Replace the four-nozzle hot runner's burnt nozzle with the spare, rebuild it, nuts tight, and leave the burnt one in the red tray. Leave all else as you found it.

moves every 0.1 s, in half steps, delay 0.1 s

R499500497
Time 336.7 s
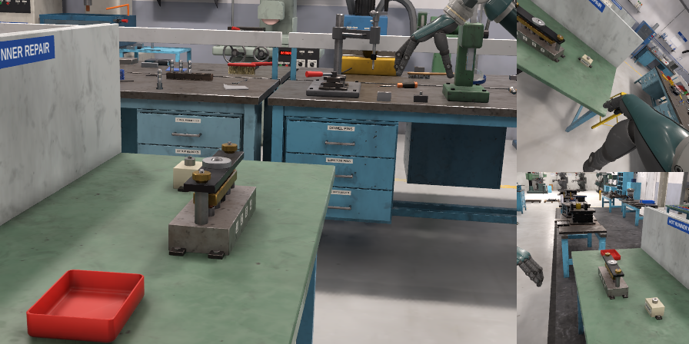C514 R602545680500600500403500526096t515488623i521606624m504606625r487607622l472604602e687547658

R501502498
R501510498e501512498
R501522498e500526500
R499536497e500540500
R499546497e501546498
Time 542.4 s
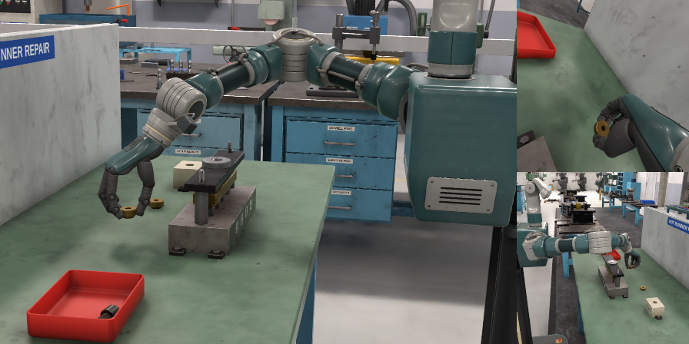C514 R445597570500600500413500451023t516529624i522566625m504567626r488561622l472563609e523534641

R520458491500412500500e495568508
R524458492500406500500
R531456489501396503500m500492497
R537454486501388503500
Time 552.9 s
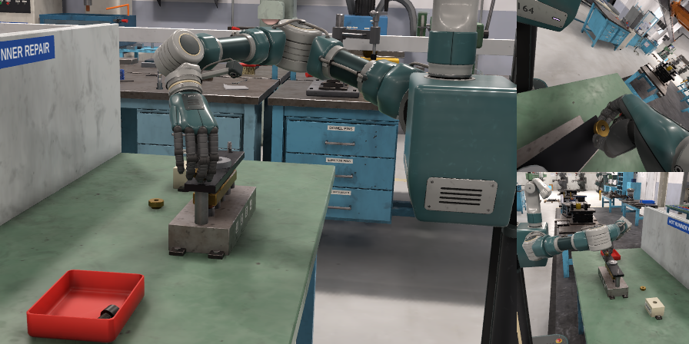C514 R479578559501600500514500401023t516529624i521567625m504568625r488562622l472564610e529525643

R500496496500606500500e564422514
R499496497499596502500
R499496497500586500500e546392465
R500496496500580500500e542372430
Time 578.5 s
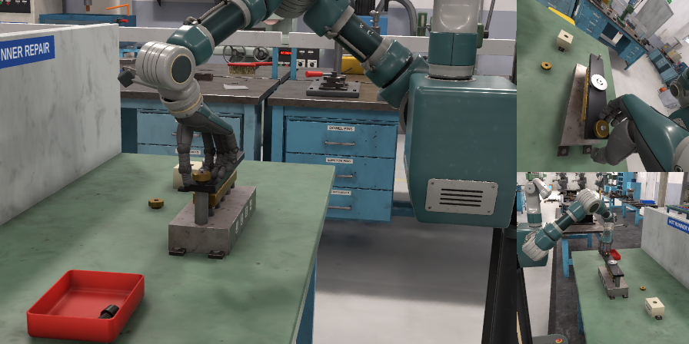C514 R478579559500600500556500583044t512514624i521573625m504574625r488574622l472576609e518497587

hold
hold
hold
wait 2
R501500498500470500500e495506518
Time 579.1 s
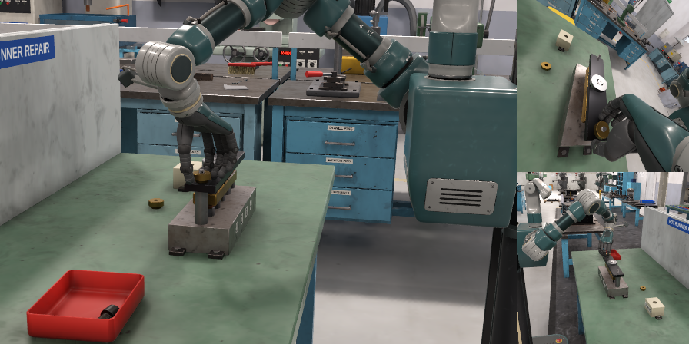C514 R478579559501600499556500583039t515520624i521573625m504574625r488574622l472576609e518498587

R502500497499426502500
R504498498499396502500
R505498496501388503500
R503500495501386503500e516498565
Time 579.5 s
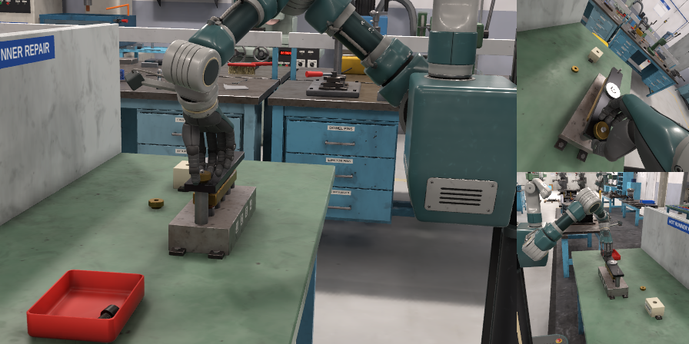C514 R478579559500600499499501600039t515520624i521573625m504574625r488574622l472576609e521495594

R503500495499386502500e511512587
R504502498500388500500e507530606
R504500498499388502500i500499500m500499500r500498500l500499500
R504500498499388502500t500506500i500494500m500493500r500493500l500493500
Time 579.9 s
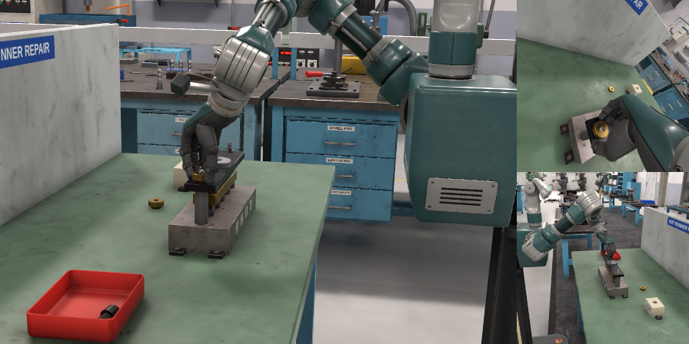C514 R478579558500600499429501570038t515520624i521573625m504573625r488574622l472576609e523499613

R504500498499388502500t500511500i500490500m500490500r500494500l500490500e540528606
R504498498499418502500t501504500i500498500m500499500r500495500l500495500
R501500498499460502500t501510498i500495499m500499499r500495500l500496500
R500500496t501516495i500490497m500498498
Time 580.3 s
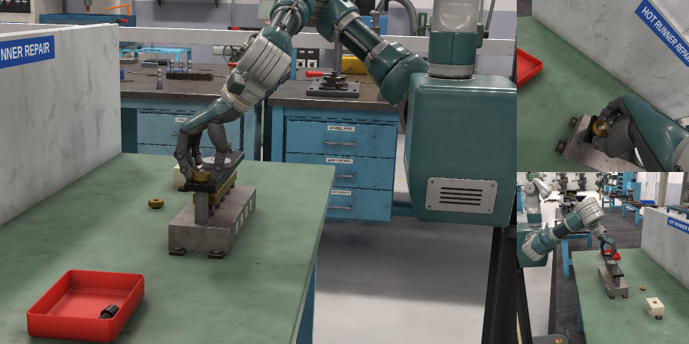C514 R478579559500600499402500522026t515527624i521569626m504568625r488566622l472567609e529503628

Rt501519494i500489497m500495498
Rt502519494i500488497m500495499r500498500l500498500
hold
hold
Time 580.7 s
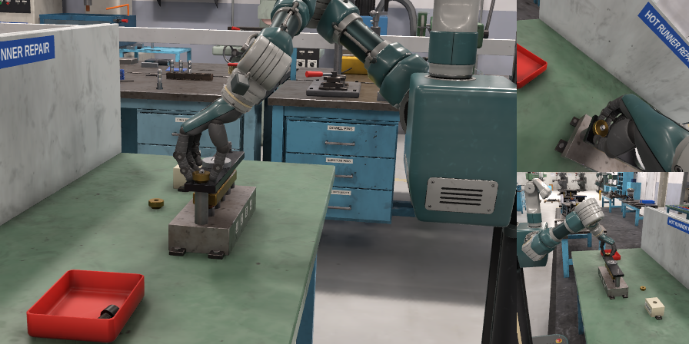C514 R478579558500600499402500521023t514529624i521568625m504566624r488563622l472565609e529503628

Ri499487497
hold
R499498497500504500500t504524492i499484495m501494498
R498498496500514500500t505527490i499483495
R498500496501526498500
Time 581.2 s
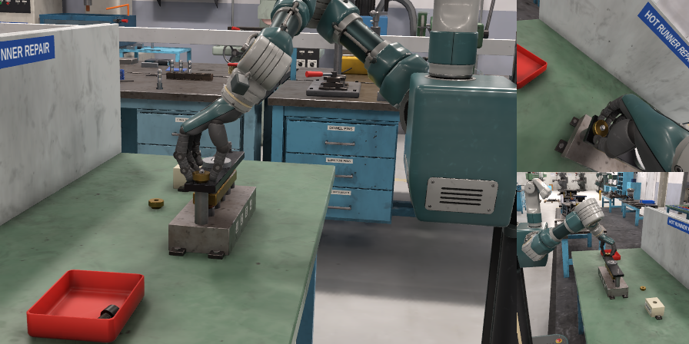C514 R478579558500600499403500522023t514529624i521567625m504565624r488562622l472564609e529503627

R498498496501540498500t505529489i499481494m500492498r500498500l500498500
R498498496501546498500t506529489
R497500498502550501500e483484452
R497500498502552501500t509530488i499483494
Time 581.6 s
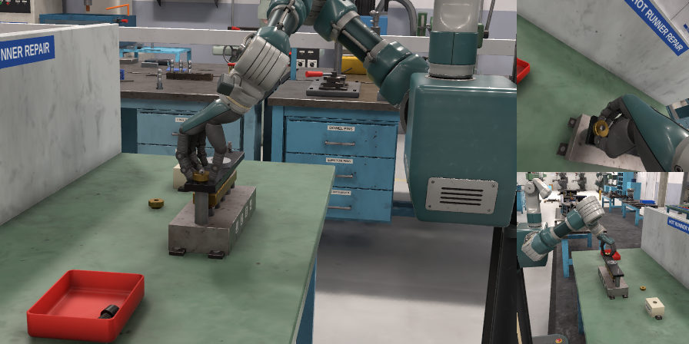C514 R478579558501600499411501546022t510529624i521566625m504565625r488561622l472563609e525501620

R498498499500552500500
R498498499500546500500t514530489i499484495
R498498499500530500500
Rt516530488m501491496
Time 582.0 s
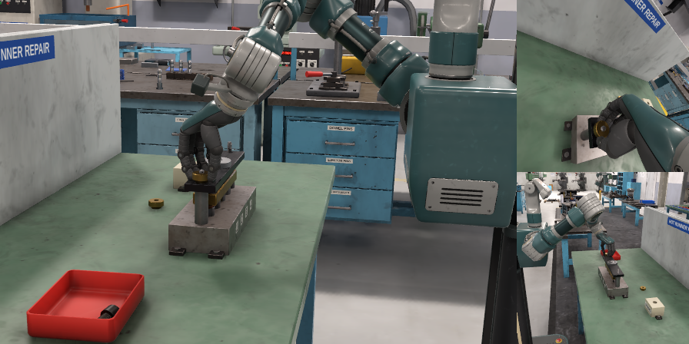C514 R478579558500600499429501571021t508529623i522565625m504565625r488561622l472562609e523500612

hold
R498498499t518530488
Rt516528490i498486495m500492497
Rt508513497i499493498m500496499
Rt499500500i500501500m500501500
Rt500499500r500501500l500501500
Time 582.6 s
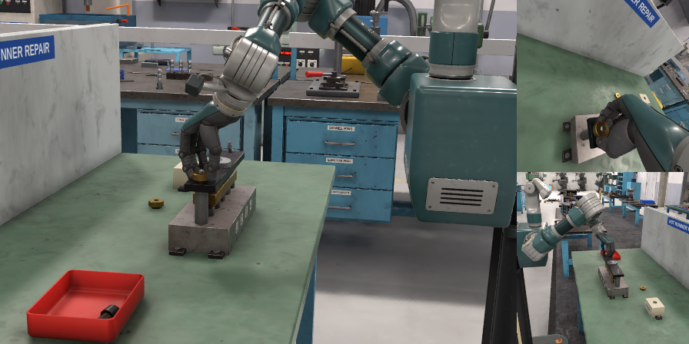C514 R478579558500600499431501572022t508528623i522565625m504566625r488561622l472562609e523500612

Rt501499500i500502500m500502500r500502500l500502500
Rt501499500i500502500m500502500r500503500l500503500
Rt501498500i500504500m500504500r500505500l500505500
Rt505491500i500509500m500509500r500511500l500512500
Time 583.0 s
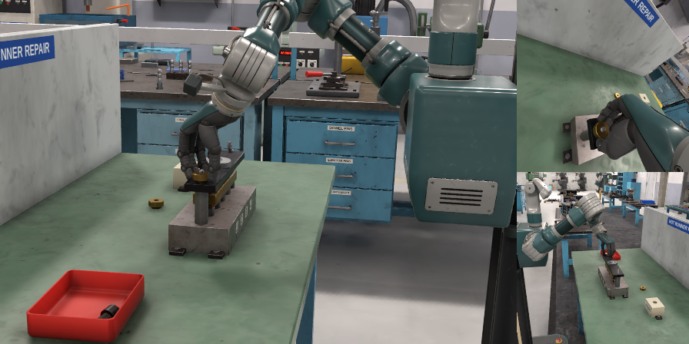C514 R477579558500600499431501573027t507525624i522568625m504568625r488563622l472565609e523500612

Rt508489500r500511500l500513500
Rt506493500i499505500r500510500
Rt503499500
Rt501501501
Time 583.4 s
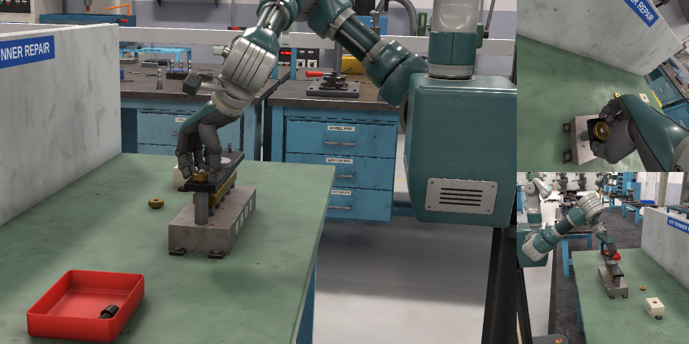C514 R477579558500600499432501573045t514516624i521576625m504576625r488576622l472578609e523500612

Rt501501501
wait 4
R501502498
hold
hold
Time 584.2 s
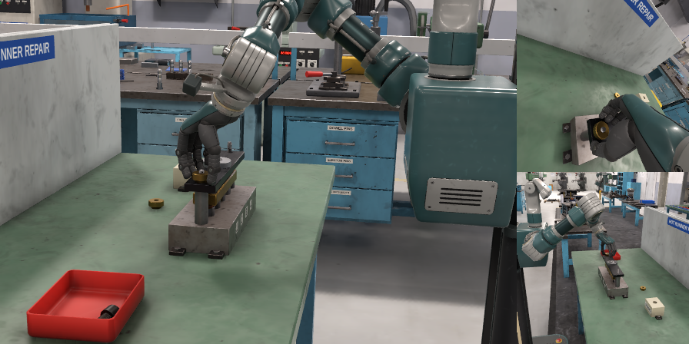C514 R477579558500600499432500573044t515517625i521576625m504576625r488577622l472579609e522500612

R501478498
R502458501t500503500i500497500m500498500r500497500l500497500
R495452516500498500500t500505499i500498500m500499500e523482519
R488464535500492500500t501515497i500493499m500496499e525492535
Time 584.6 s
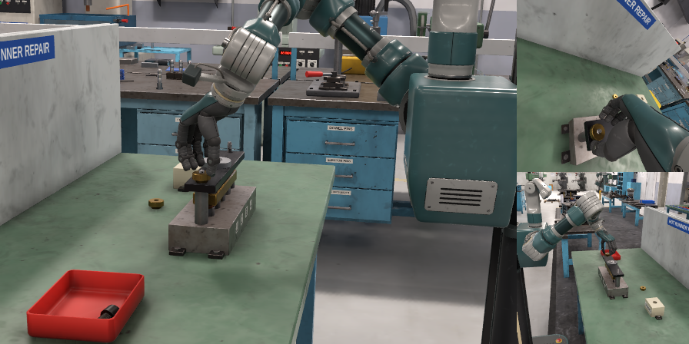C514 R477573559500600499431501573040t515519624i521574625m504575625r488575622l472576609e525497614

R473484561500482500500t500503500i500499500m500499500e529510563
R464504584500472500500t501509498i500494499m500497499e533530587
R461518591500464500500t500493501i500502500m500500501e536540596
R463524588501460503500e538546593
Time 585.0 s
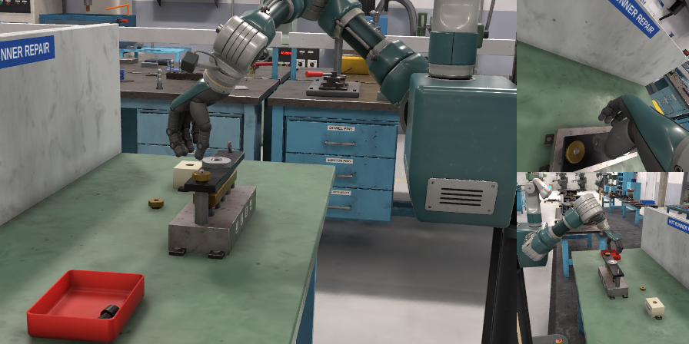C514 R470572575501600499420501560028t516527623i521569625m504573625r488574622l472576609e532502629

R465528582501458503500i500504501e539550584
R465532577501458503500
R465536577500458500500
R465538577500460500500
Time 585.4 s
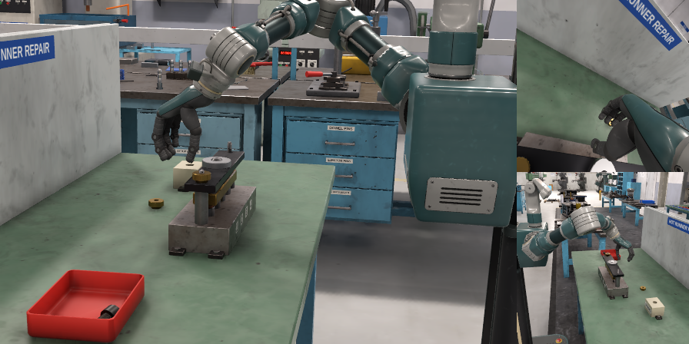C514 R463579591501600499406501534038t515520624i521573626m504573626r488574622l472576609e539512645

R467540579501460503500
R469542575501460503500e535552546
R470548573501458503500e529548537
R469552572501460503500
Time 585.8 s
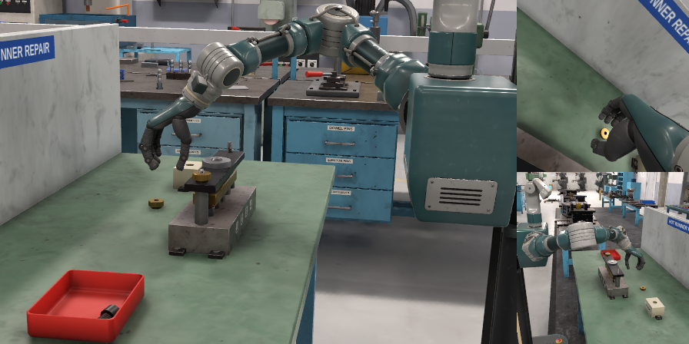C514 R456588607501600499400501507038t515520624i521573626m504573626r488574622l472576609e546522654

R469560568501464503500
R472566563501472503500e502564520
R482560543502482501500e500552514
R492546524
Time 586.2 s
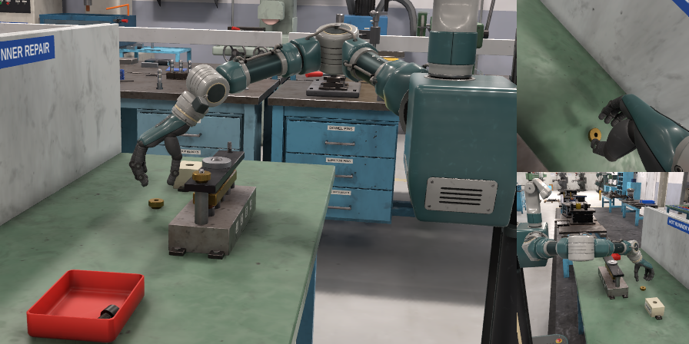C514 R450600619500600499401500487038t515520624i521573626m504573626r488574622l472576609e547533659

R498522506
hold
hold
hold
hold
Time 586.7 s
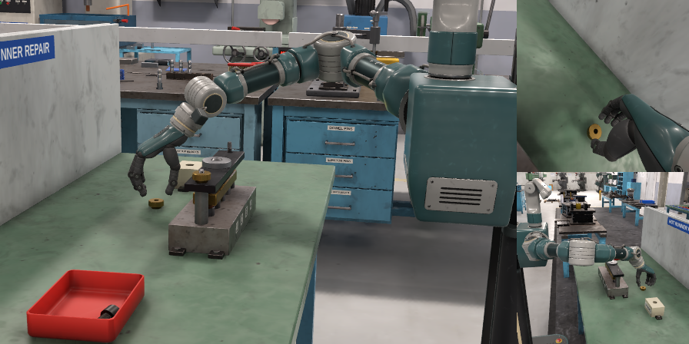C514 R450603621500600500401500486038t515520624i521573626m504573626r488574622l472576609e547535659

hold
hold
R500498496
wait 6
R503506499
R503518499t500502501i500498500m500498500r500498500l501498500
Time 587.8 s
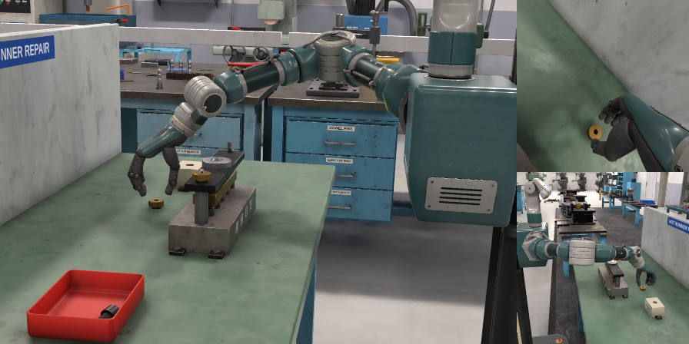C514 R450603620500600500401500486038t515520624i521573626m504573626r488574622l472576609e547535659

R503532499t500505499i500496499m500498499
R502540497t500502500i500498500m500498500
R502528497
hold
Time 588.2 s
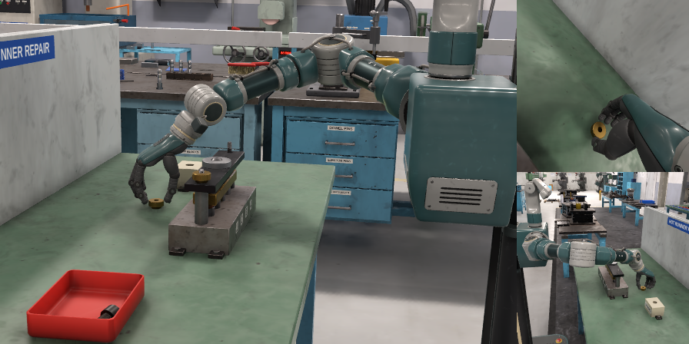C514 R450610620500600500401500486033t515523624i521571625m504571625r488572622l473574609e546537659

Ri500501500
Rt500502500i500497500m500497500r500497500l500498500
Rt500504500i500495500m500495500r500494500l500496500
Rt500505500i500495500m500495500l500496500
Rt500504500i500495500m500495500r500494500l500495500
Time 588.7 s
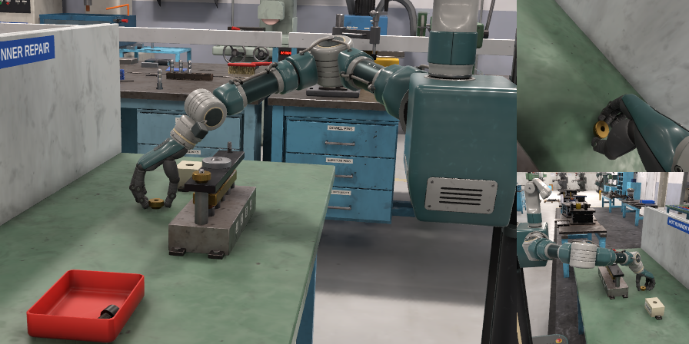C514 R450610620500600500401500486028t515525624i521568626m504567625r488568622l473571609e546537659

Ri500498499m500499499r500494500l500494500
R501502498t501511497i500494498m500498498l500494500
Rt501519494i500491497m500496498
Rt501521493i500490497m500495498
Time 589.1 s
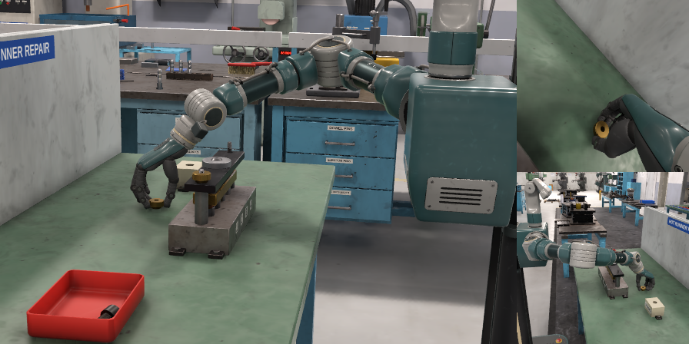C514 R450610620500600500401500486024t516527624i521566625m504566625r488562622l473564609e545538659

Rt501519494i499489497m500493498r500499500l500499500
R502500497
Ri499489497
hold
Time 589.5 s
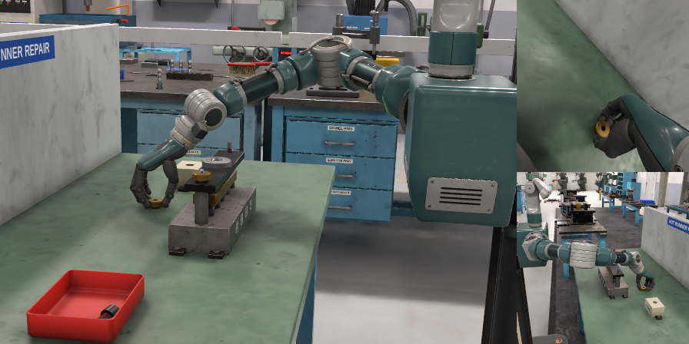C514 R450610620500600500401500486022t515528624i521566625m504566625r488561622l473563609e546538659

hold
R501488498
R502474497500496500500
R506444499499474502500t501515496i499490497
R513426499500448500500t501511497i500491498m501494498
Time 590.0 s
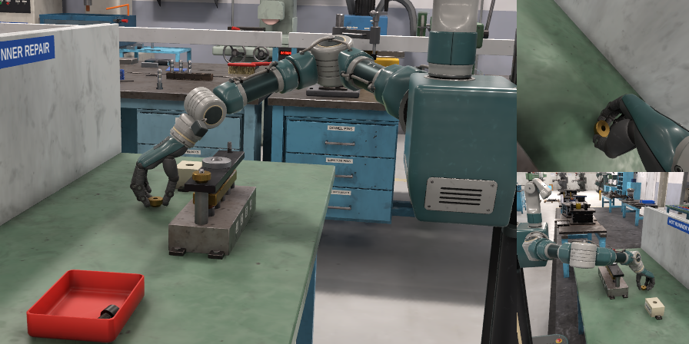C514 R450607620500600500401500484022t515529624i521566625m504567625r488561622l473563609e547537659

R516426501499428502500t501514496e516526512
R518442497499420502500t501516495i500489497m501493498e502548508
R522454499502412501500t501519495m500493498e492554502
R529452499502402501500t502520494i499487496m500492497r500499500l500499500
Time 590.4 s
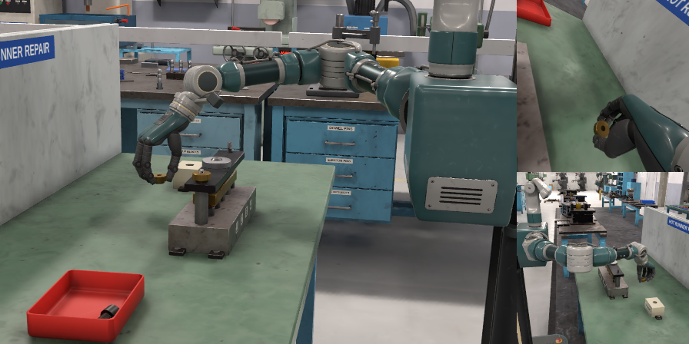C514 R453594620500600499420500439023t515528624i522566625m504566625r488561622l473563609e549543661

R535450496500392500500
R540450497499386502500m500491497l500499500
R543452496500384500500e439488462
R546454498502386501500e438474459
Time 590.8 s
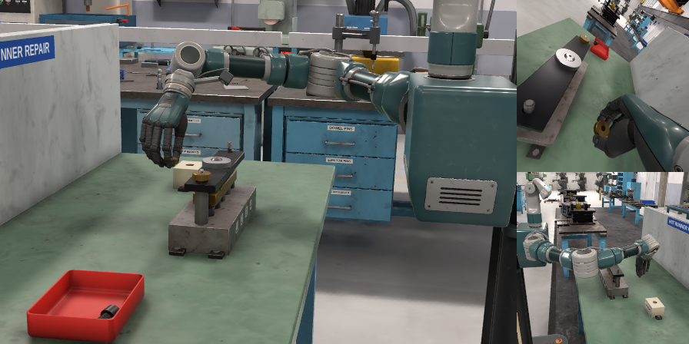C514 R460585621499600499482499402022t516528624i522565625m504566625r488560622l473562609e540545656

R549456498502386501500e440472457
R552460497502386501500e447476460
R549464498503392499500e462456462
R543472496503408499500e477422465
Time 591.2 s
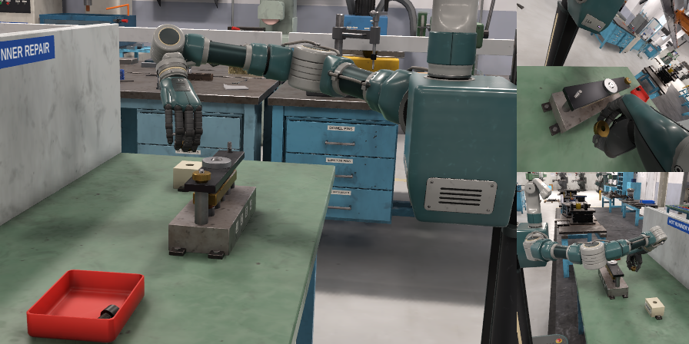C514 R469577621499600498557499418022t516528624i522565625m503566625r488560622l473562609e531538649

R537476497503424499500e492400464
R536478499503432499500e501394461
R547474501503424499500e513398461
R558468501502416501500e526404467
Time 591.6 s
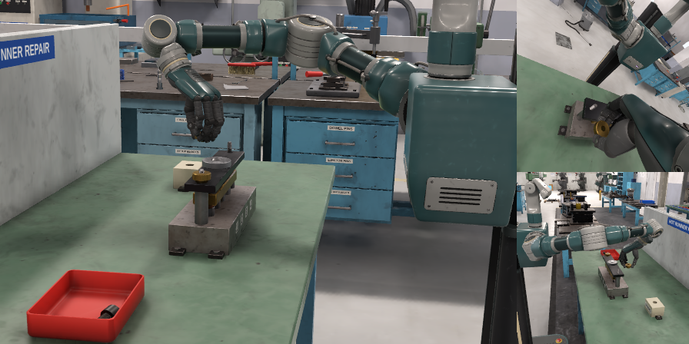C514 R477572621500600499591500458022t516528624i522565625m503566625r488560622l473562609e532518642

R559472500500434500500e535434486
R550480499500464500500e531466503
R529492499501486498500
hold
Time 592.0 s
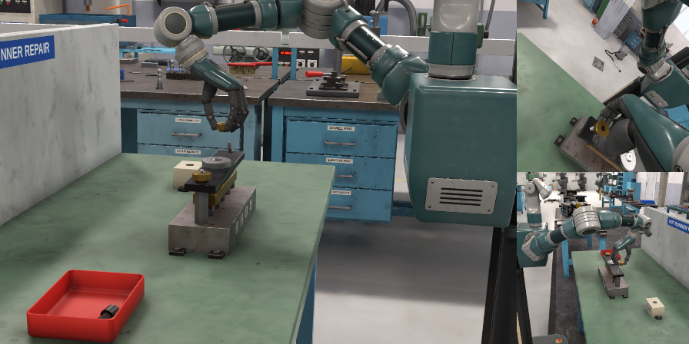C514 R487567621500600499600500496022t516528624i522565625m503566625r488560622l473562609e538508641

R502498497
hold
hold
hold
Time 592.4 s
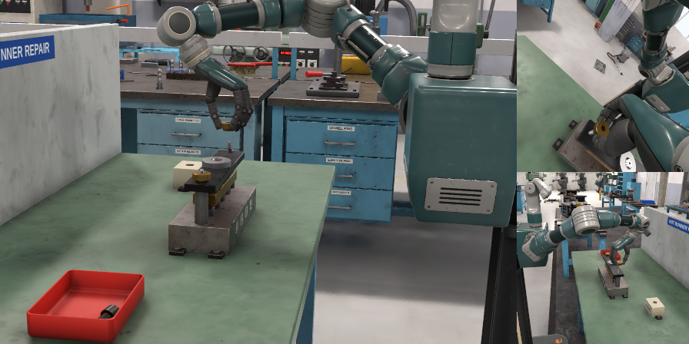C514 R488567621501600499600499496022t516528624i522565625m503566625r488560622l473562609e538508641

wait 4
R505518496e497520512
R507536493500502500500e497532519
R506544494e495532518
R503534495
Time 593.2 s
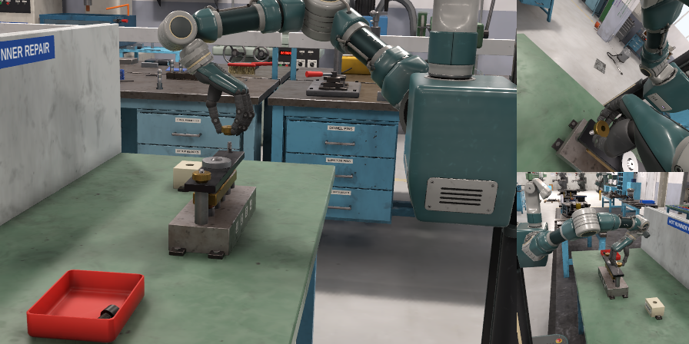C514 R488572621501600499600499496022t516528624i522565625m503566625r488560622l473562609e537513644

R503524495
R502522497500508500500
R504512498500546500500e511530524
R503504499500588500500e530544543
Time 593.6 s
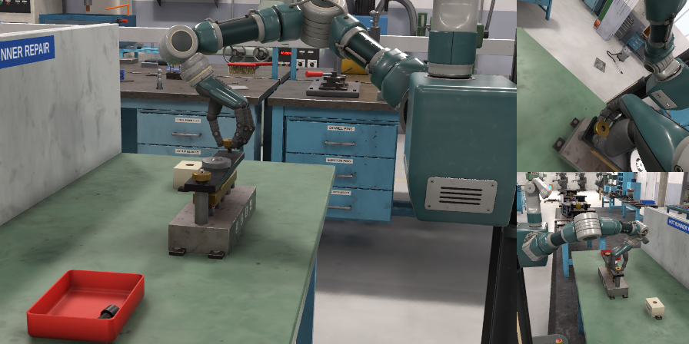C514 R488577620501600499600499491022t516528624i522565625m503566625r488560622l473562609e537516646

R504500498500614500500
R504500498500620500500e563552561
R502500497500622500500e578558563
R502500497498622499500
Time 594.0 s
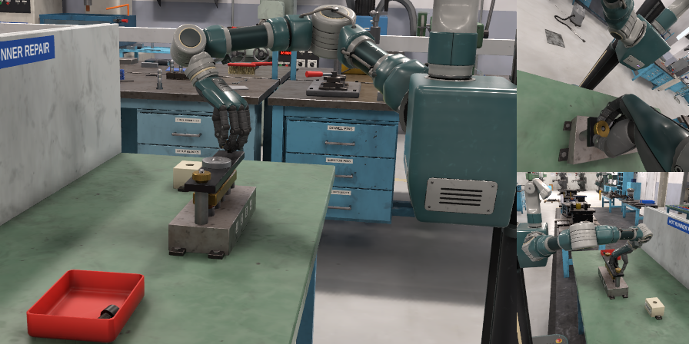C514 R489578620500600500566500425022t515528624i522565625m503566625r488560622l473562609e549526658

R502500497499620497500e597546549
R502500497501620498500
R502500497500620500500
R500498496500620500500
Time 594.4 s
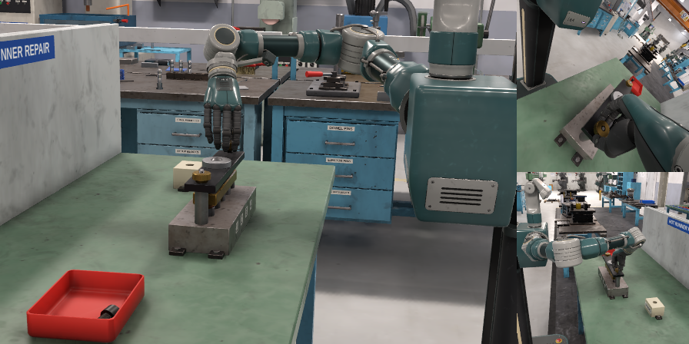C514 R489578620501600500489500401022t515528624i522565625m503566625r488560622l473562609e569534666

R500498496500612500500e580528515
R500500496500604500500
R500500496500600500500t501519494i498488496m502491497
R500500496498598499500
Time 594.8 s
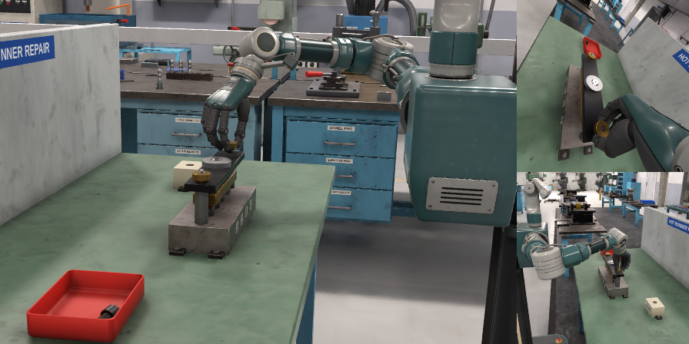C514 R489578620500600499424500435022t516528624i522565625m503566625r488560622l473562609e582539668

R500500496499596497500
R500500496501598498500
R500500496502600497500
R500500496501604498500e444460488
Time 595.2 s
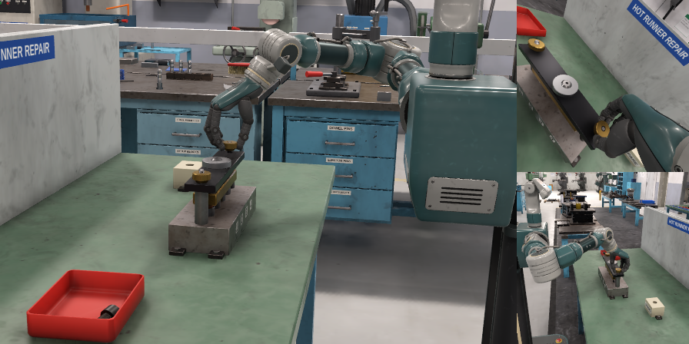C514 R489578619500600499400500497022t515528624i521565625m505566625r488560622l473562609e580536668

R499502497499610497500
R501502498500616496500
R501502498500620496500
R501502498502622497500e394428443
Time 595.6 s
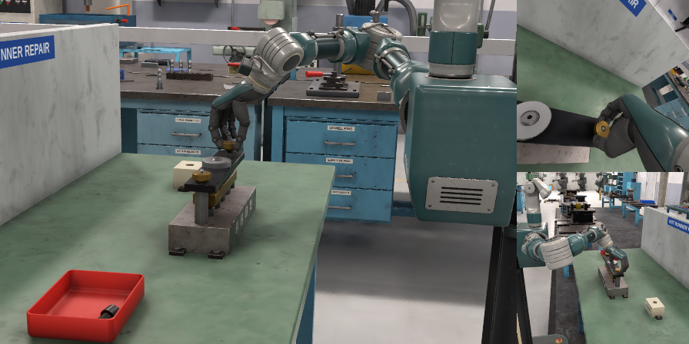C514 R488578619500600499426501567022t515528624i521565625m505566625r488560622l473562609e562525662

R502502501502622497500
R502500501500622496500e411454439
R502502501500622496500e425458439
R503502499499622497500e439460440
